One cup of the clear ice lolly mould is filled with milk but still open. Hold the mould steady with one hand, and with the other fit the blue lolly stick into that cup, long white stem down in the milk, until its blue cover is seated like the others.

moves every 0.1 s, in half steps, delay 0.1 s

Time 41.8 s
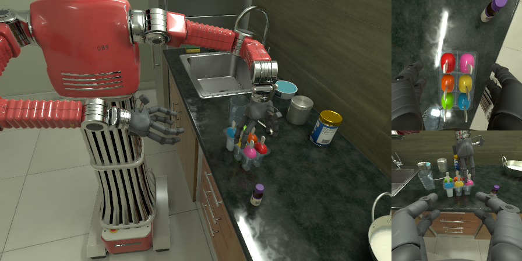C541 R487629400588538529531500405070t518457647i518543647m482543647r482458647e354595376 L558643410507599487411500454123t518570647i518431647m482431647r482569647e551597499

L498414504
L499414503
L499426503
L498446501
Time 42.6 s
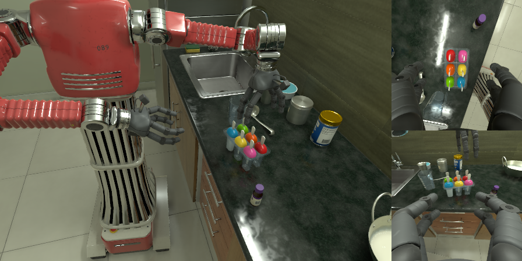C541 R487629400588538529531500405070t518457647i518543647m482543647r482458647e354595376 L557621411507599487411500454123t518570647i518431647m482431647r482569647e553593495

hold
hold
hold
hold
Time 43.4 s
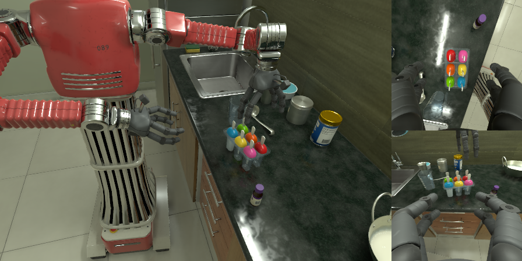C541 R487629400588538529531500405070t518457647i518543647m482543647r482458647e354595376 L557621411507599487411500454123t518570647i518431647m482431647r482569647e553593495

hold
hold
hold
hold
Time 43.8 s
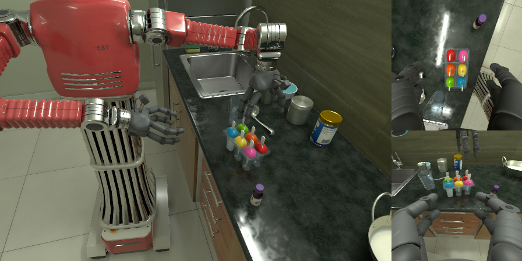C541 R487629400588538529531500405070t518457647i518543647m482543647r482458647e354595376 L557621411507599487411500454123t518570647i518431647m482431647r482569647e553593495

hold
hold
hold
hold
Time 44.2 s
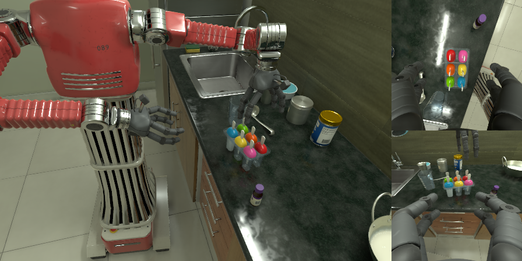C541 R487629400588538529531500405070t518457647i518543647m482543647r482458647e354595376 L557621411507599487411500454123t518570647i518431647m482431647r482569647e553593495

done
